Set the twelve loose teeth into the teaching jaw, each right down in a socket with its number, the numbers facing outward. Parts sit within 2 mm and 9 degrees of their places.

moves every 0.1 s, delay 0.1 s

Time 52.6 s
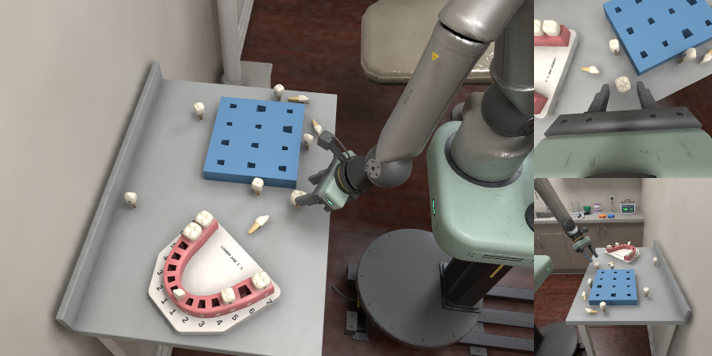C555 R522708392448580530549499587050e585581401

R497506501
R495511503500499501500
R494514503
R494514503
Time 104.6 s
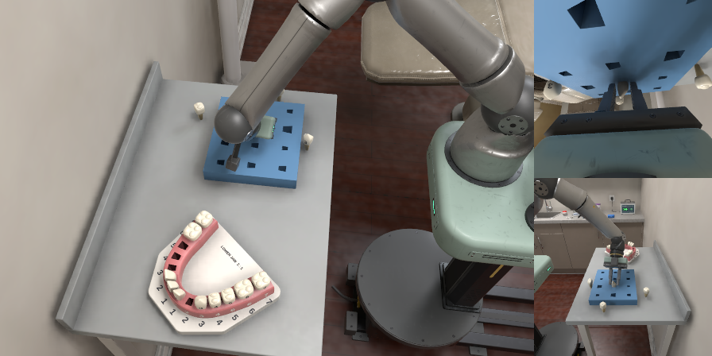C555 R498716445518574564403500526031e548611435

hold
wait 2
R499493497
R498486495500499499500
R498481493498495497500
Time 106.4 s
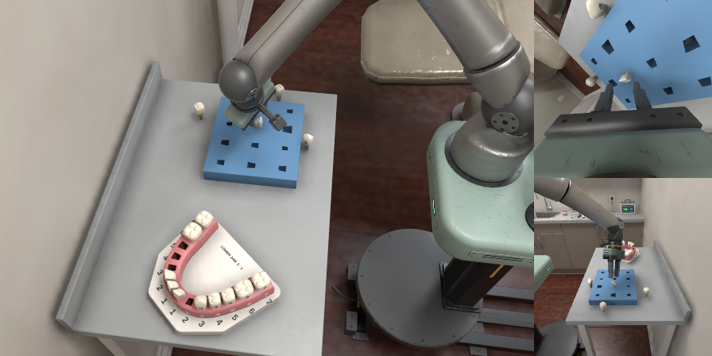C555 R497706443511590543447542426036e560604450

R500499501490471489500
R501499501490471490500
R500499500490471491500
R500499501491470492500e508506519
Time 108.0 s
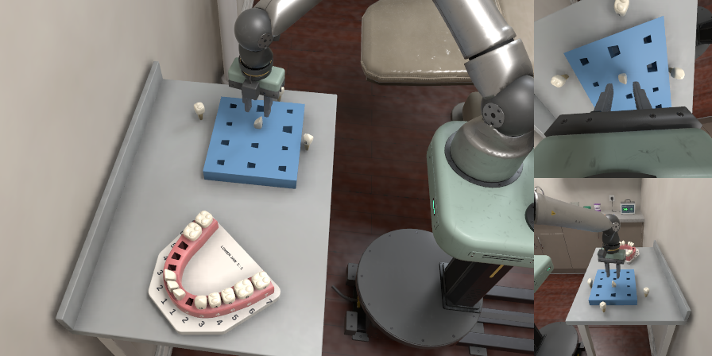C555 R498705444500600502598500478036e575620483

R500505500497487501500
R500506500
R500505500500498500500
hold
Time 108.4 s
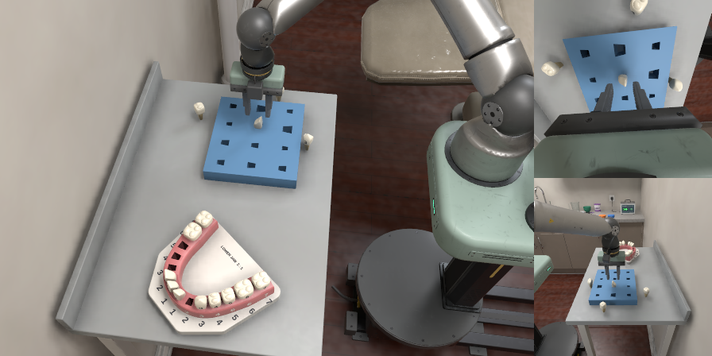C555 R498707444500600500599500487036e575622484

hold
hold
R500504500500502500500e499505502
R500508500500503500500
R500513501500504499500
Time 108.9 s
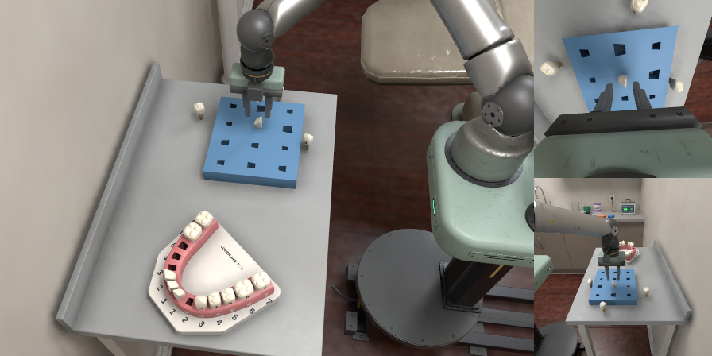C555 R498708444499600500599501485036e574624485

R501516500501505499500
R500517500
R500515500500502500500
R500511500
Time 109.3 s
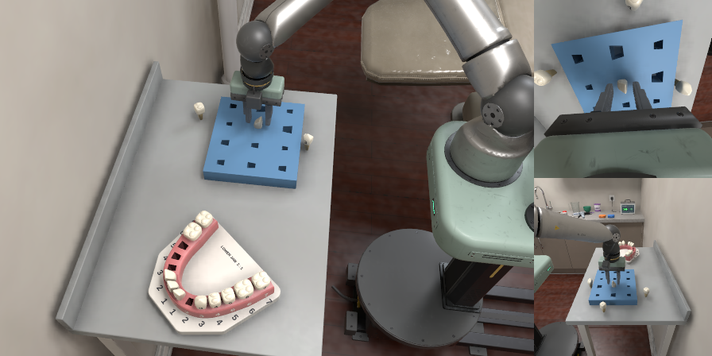C555 R498715444500600501598500480036e572626485

R500506500
hold
hold
R500500500500500501480
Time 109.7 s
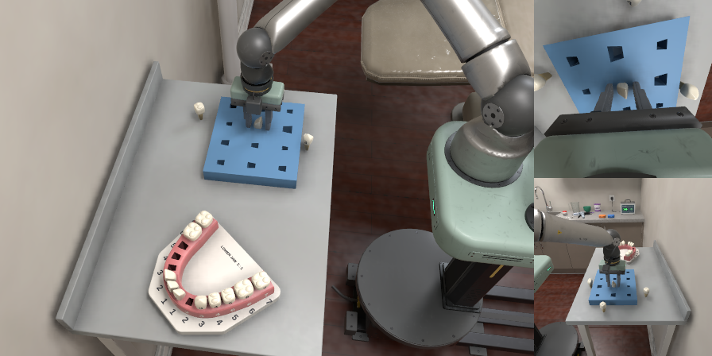C555 R498717444501600501598500479036e572626485

hold
hold
hold
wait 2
R500492500
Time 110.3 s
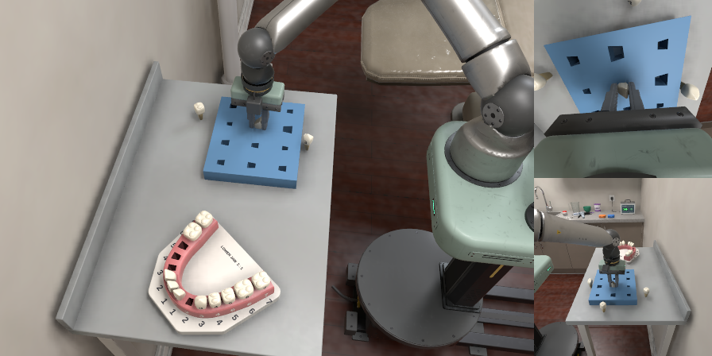C555 R498717444500600501598501479019e572626485

R500483500e504495500
R500473500
R500467499
R498469493500503500500
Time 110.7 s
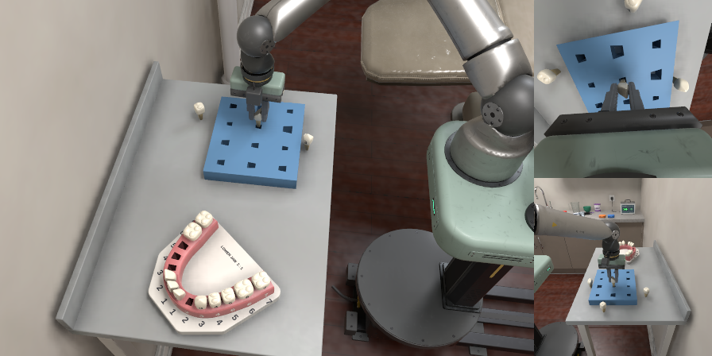C555 R498706444500600501598501479019e575621484

R496475485500507499500
R491484471500513500500e487491483
R489492459500518500500e479493478
R487498453500521500500e474494472
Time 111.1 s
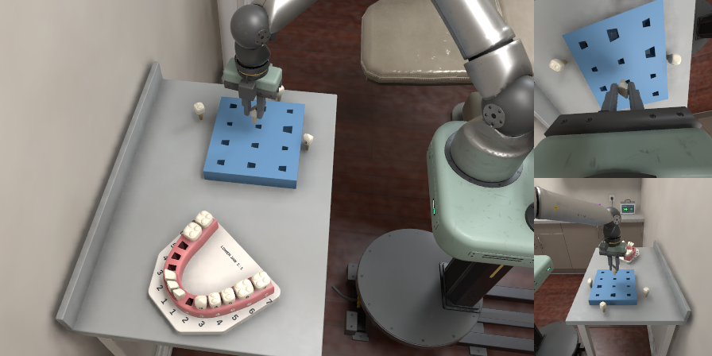C555 R494698432500600501592500461019e570617476

R485501449500523501500e472495469
R485502448500524501500e472497467
R486501448500524500500e473498465
R486501448499524500500e474499463
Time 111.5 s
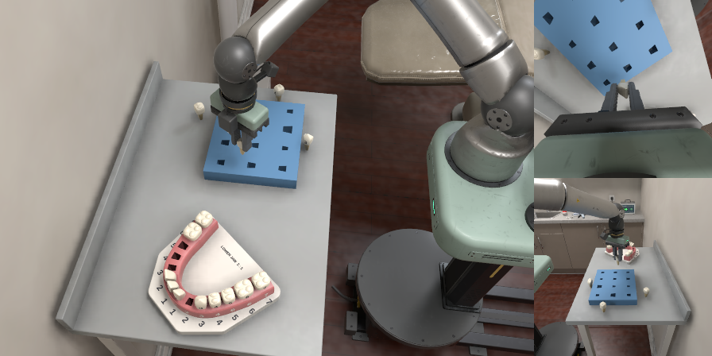C555 R488699409500600501572501431019e557615461

R485501448499524501500e476501462
R485501448500524501500e477503461
R486502449500523501500e478505460
R486502448500523501500e480507459
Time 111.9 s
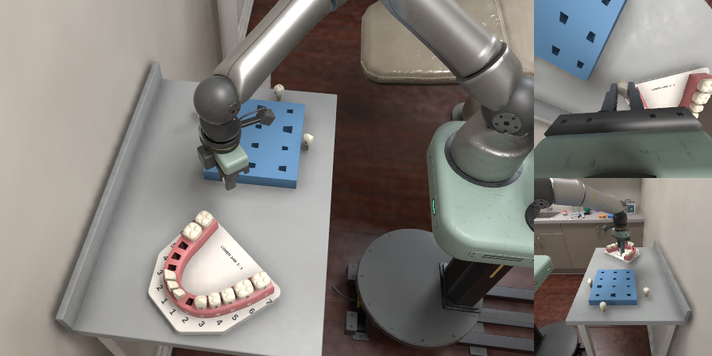C555 R480700383499600501538501408019e546616444

R485501448500524501500
R485501448499524500500
R486501448499524500500
R485501449500524501500e486516454
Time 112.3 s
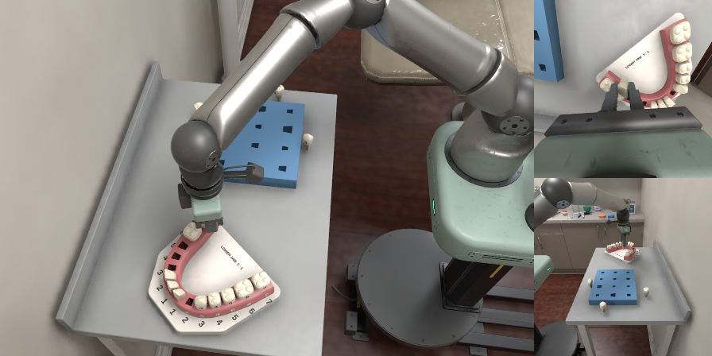C555 R474700363500600500506500400019e539621423

R486501448500523501500e488520454
R486503452499522501500
R488503457499520501500
R491504468500515501500
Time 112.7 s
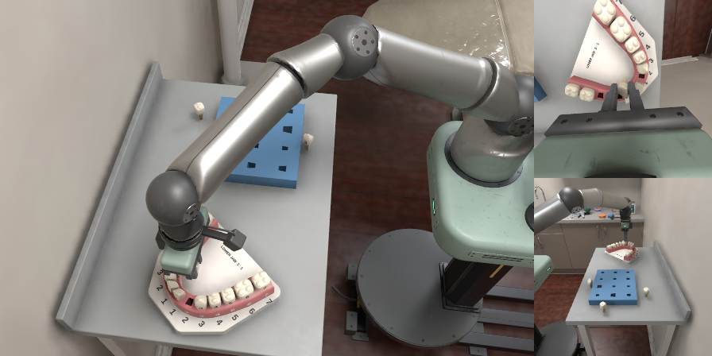C555 R468701340499600500470500405019e534630403

R494506479500510501500
R497506489500505500500
R499506497
hold
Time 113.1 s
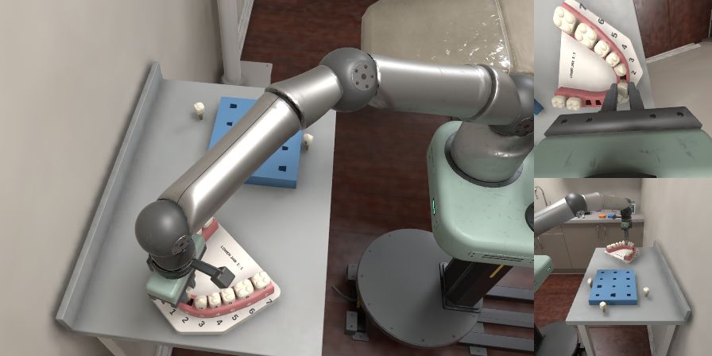C555 R467704335499600501464500407019e534634395

hold
R500500500
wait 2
R500502500
R500506499
R500511499
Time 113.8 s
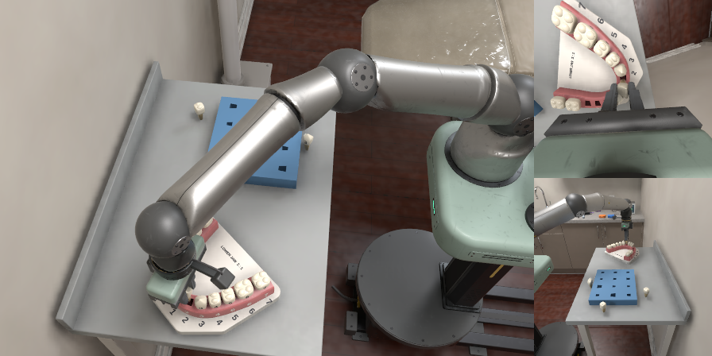C555 R467704336499600501464500407019e534635395

R500515500
R500516500
R500514500
R500510500
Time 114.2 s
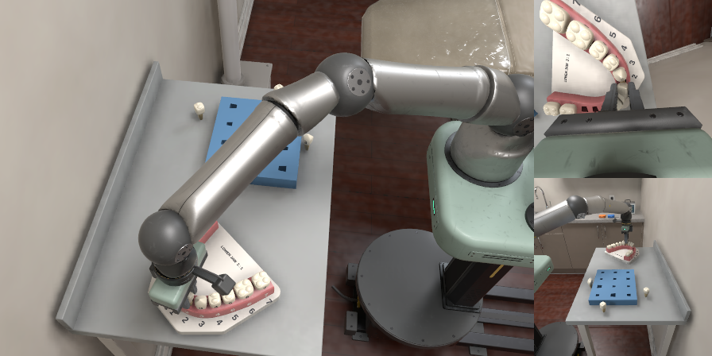C555 R467712335499600501464500407019e533637395

R500506500
R500503500
hold
hold
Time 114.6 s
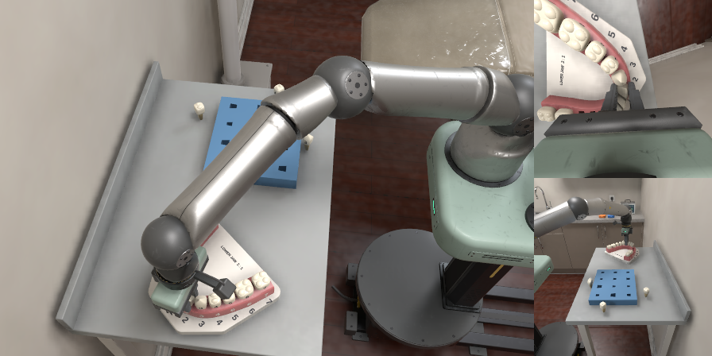C555 R467713335499600501464500407019e533638395

R500500500500500499510
R500500500500500499506
hold
hold
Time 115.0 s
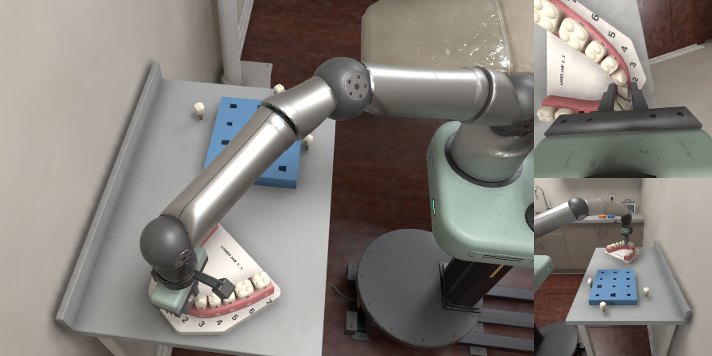C555 R467713335500600501464500407025e532638395

hold
hold
R500492500
R501484501e502494505
R503479508499503502500
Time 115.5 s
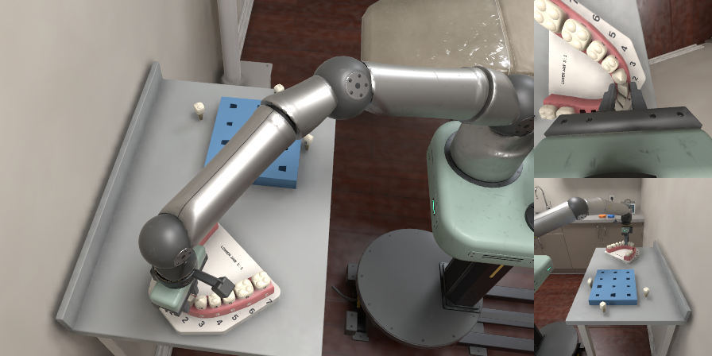C555 R467710335500600500464500407025e533637396

R505479517498508503514
R509483528497514504500
R513491539497519505500
R516496547495522506500
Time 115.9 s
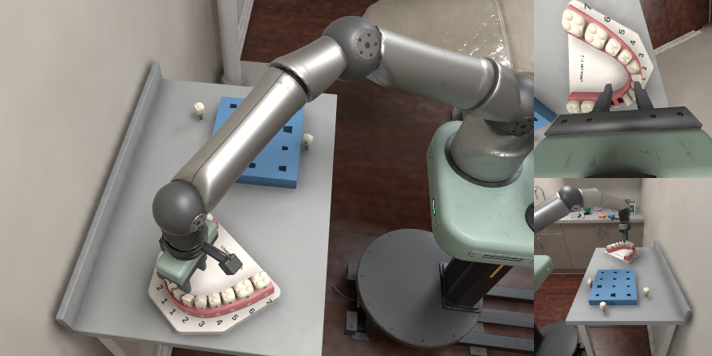C555 R471703347493600497446494416039e538622410

R518498549494523507500e526461546
R518500550493524506500
R518500550492524506500
R518499550492523505500
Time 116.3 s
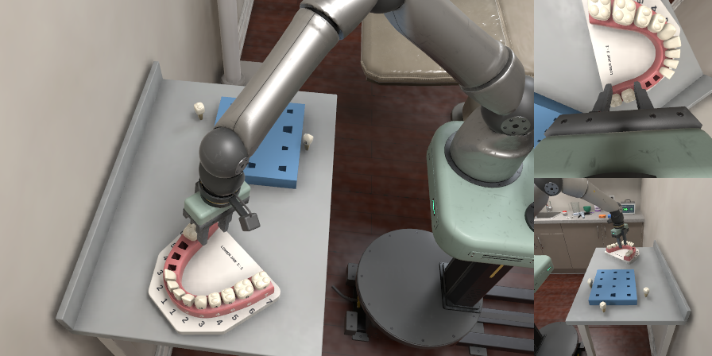C555 R479702370480598492421479443039e551605428

R518499550491523505500e535472526
R517500550490523505500e535476523
R518500550490523504500e535478519
R517499549489522504500e534481518
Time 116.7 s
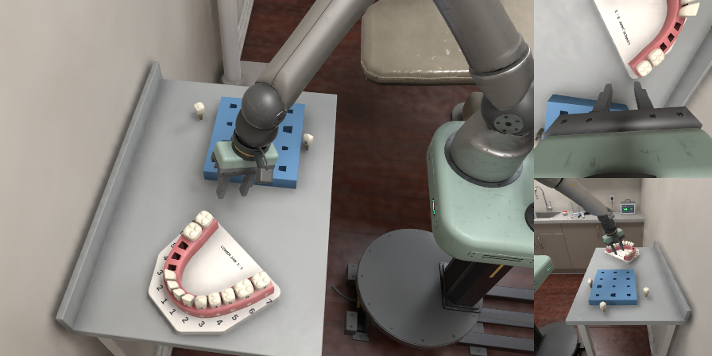C555 R488702395467593486408465483039e567593438

R517499550488522504500e533484518
R517499550487522504500e532489521
R517500550487521504500e531494525
R517500550487521503500e531498531
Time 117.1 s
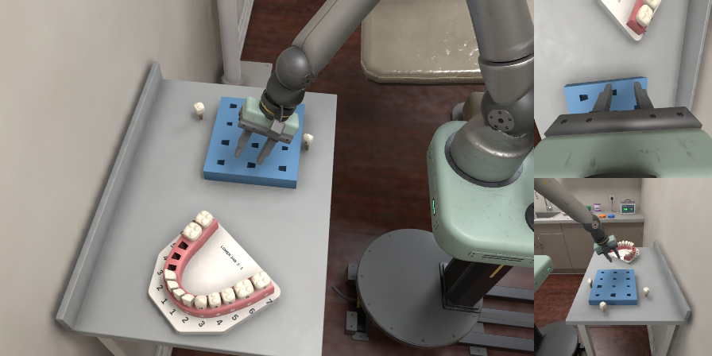C555 R496702417455587481411459521039e582588448

R517499550486521502500e532503538
R517499550485520502500
R517500550484520503500
R518500551483519503500
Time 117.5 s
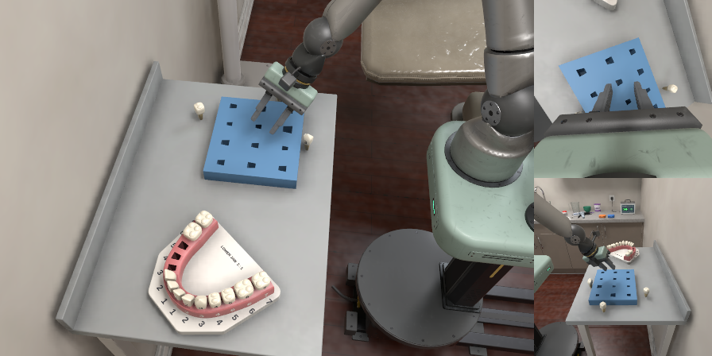C555 R503701439445580476425466557039e598591466

R518499551483519502500
R517499551482519501500
R517500549482518501500
R517501548482516502500
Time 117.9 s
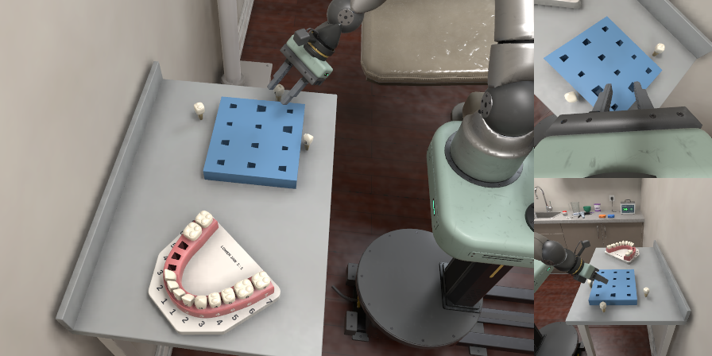C555 R510701459437573472443481580039e619604485

R515504544483514501500e545540530
R511509534487511501500e531535522
R507514523491508500500e518527516
R503516512495504500500e505518510
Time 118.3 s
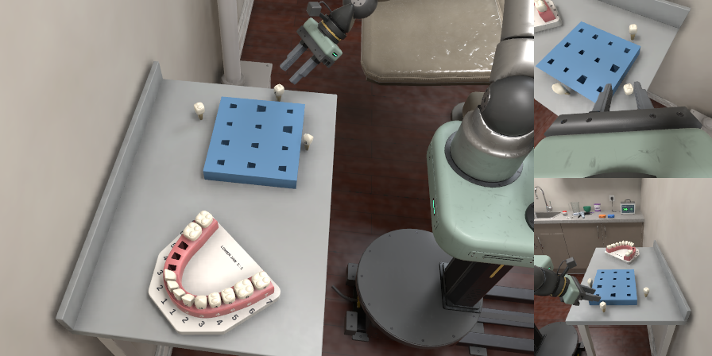C555 R516705475431565469459499591039e634620496

R499515503e496511506
R496510499500501500500e494505504
R497505499
R499502499
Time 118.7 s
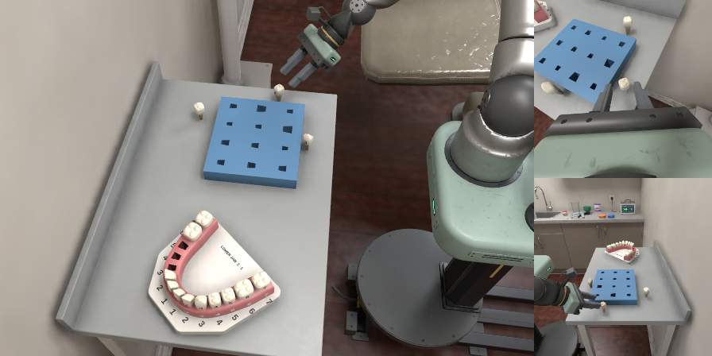C555 R515709475430565470460500592039e633623498

hold
hold
hold
R498503499
R495506499
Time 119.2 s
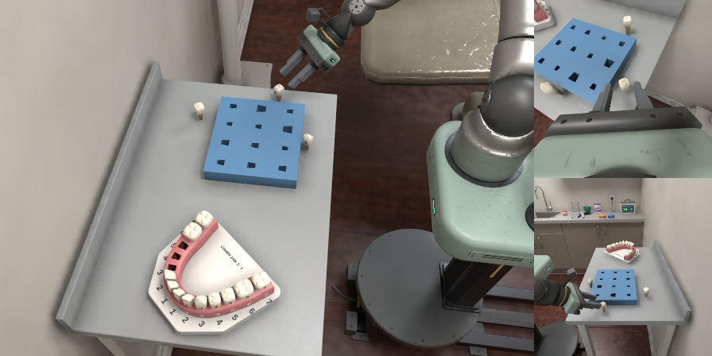C555 R515709475430565470460500592039e632623498

R493509498500499500500
R491511497
R491512496
R493511496
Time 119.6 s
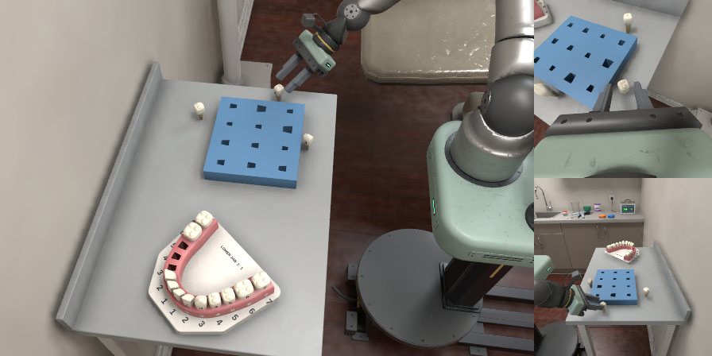C555 R511714474431565469459500591039e627626500

R495508498
R497505499
hold
hold
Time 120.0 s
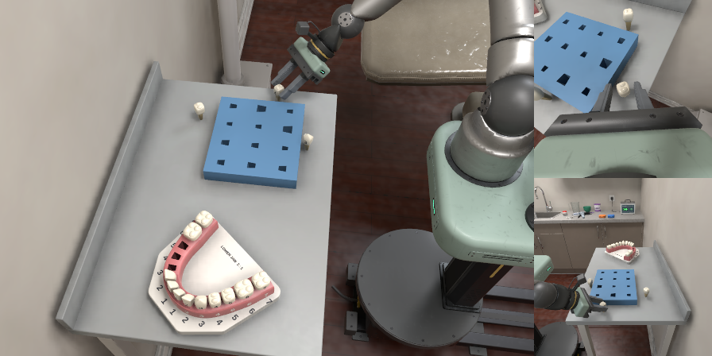C555 R509717473431565469459500591039e624627501

R500500500500500499480
hold
hold
hold
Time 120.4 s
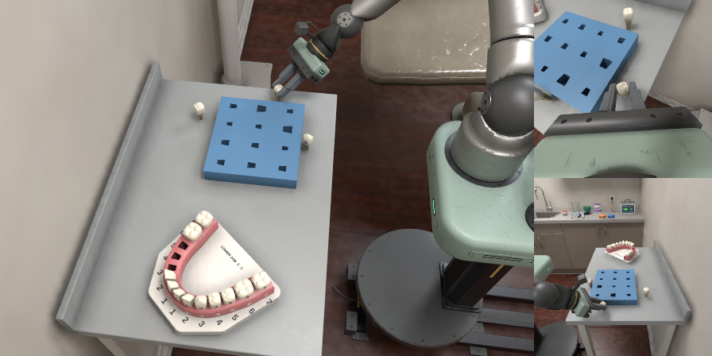C555 R509717473431566469459500591023e624627501

hold
hold
R500493500
R500484500
R499475498
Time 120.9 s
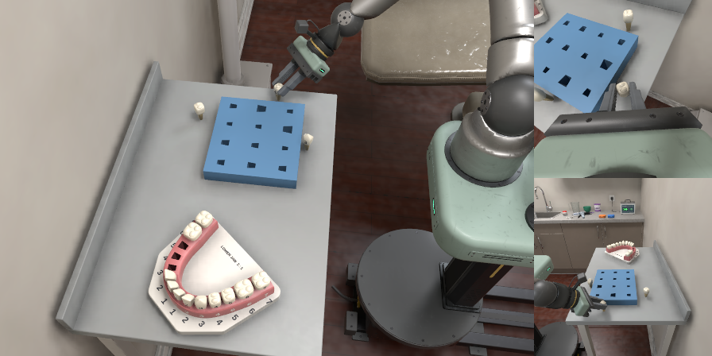C555 R509712473431566469459500591023e624624499

R497471495500501500500
R494474486501504500500
R489481476501507499500
R484488465500509498500
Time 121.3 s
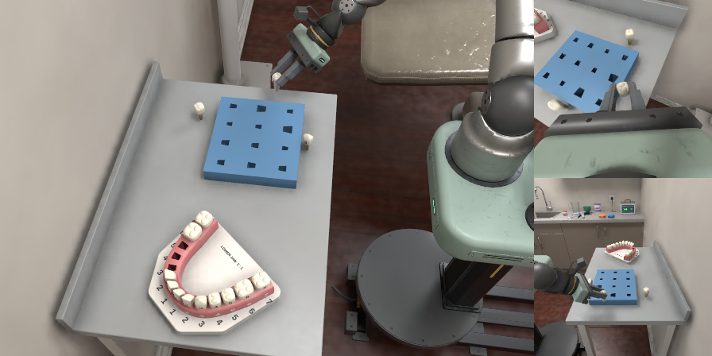C555 R507702467430566474465500594023e621611491

R480494458500511498500
R479496454501512498500
R479496453501513498500e447461440
R479496453500513498500e452469437
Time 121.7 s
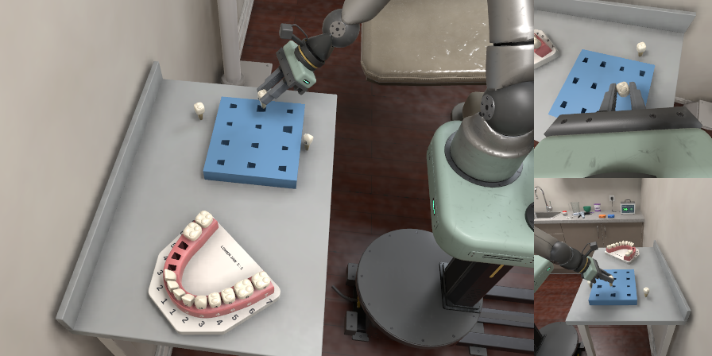C555 R497700447429569487482500598023e599594470

R478496453500513499500e459479442
R480496454501512499500e466487450
R480495455501512499500e470492454
R480496454500512499500e471495454
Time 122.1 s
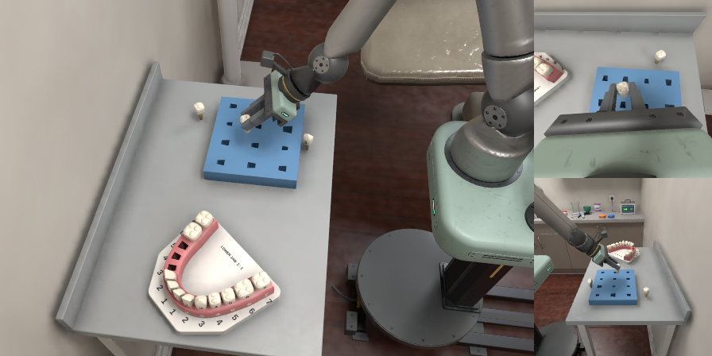C555 R488698427428570501501500600023e583587447

R479497453500513500500e472499455
R479496453501513500500e473504460
R479496452501513500500e474508463
R479496452500513501500e473511466
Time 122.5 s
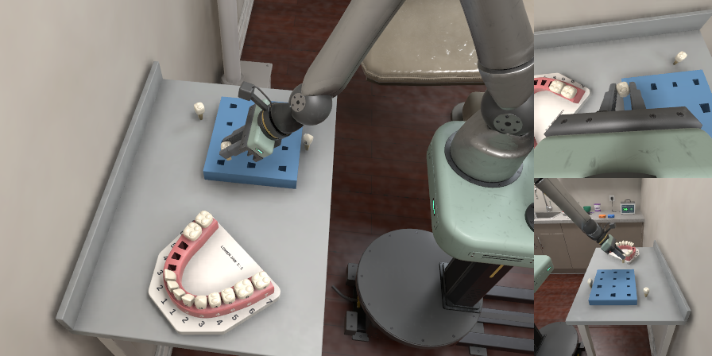C555 R477696403430570518524499597023e571589429

R480497452500512501500
R480497452500512501500
R479497452501513502500
R479496453501513503500
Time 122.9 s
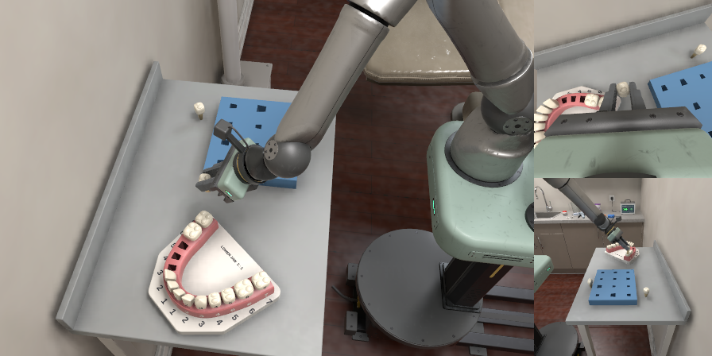C555 R469695385433568530540499592023e558597416

R480496453501512503500
R481498456501511503500
R482501459501510503500
R486507469500508502500
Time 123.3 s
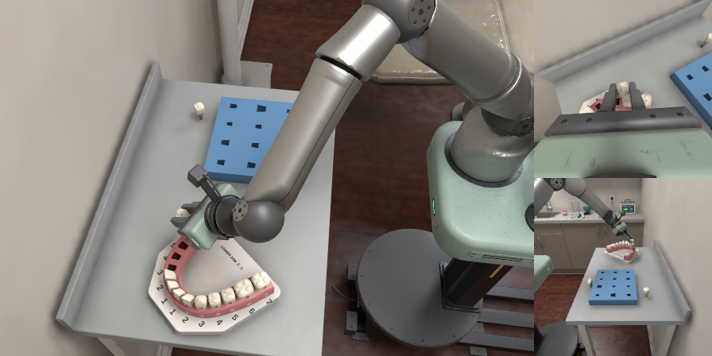C555 R460694365437565543556499583023e547610400

R491513479500505502500
R494515489500503502500
R497514495
R499510499500500500500
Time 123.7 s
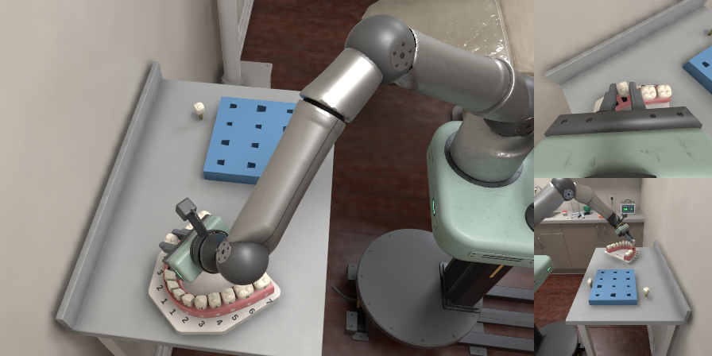C555 R457700359439564546560501580023e543618393

R501506500
R501503500
hold
hold
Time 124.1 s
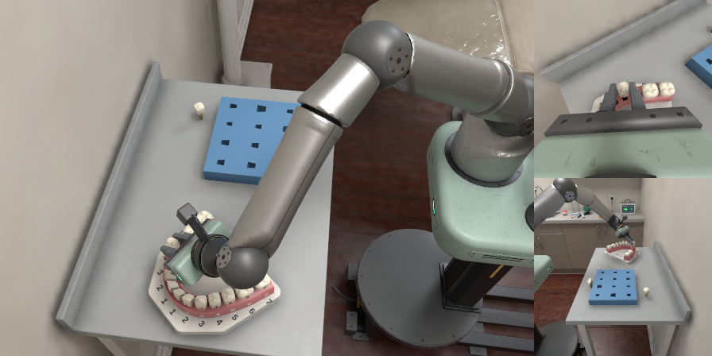C555 R457702359439564546560500580023e543619393

R500502500
R500505500
R500511500
R500514500
R499515500
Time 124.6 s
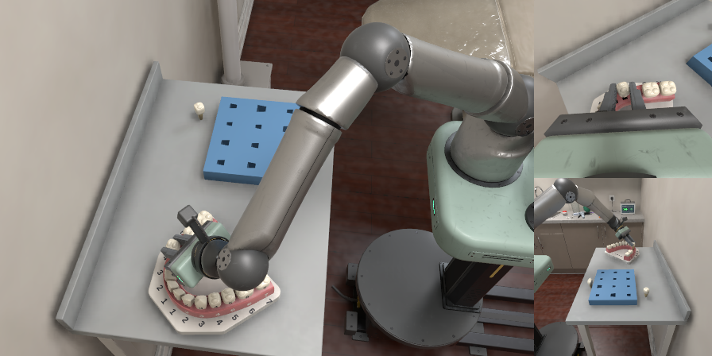C555 R457707359439564546560500580023e541621392

R500514499
R500510500
R500506500
R500503500
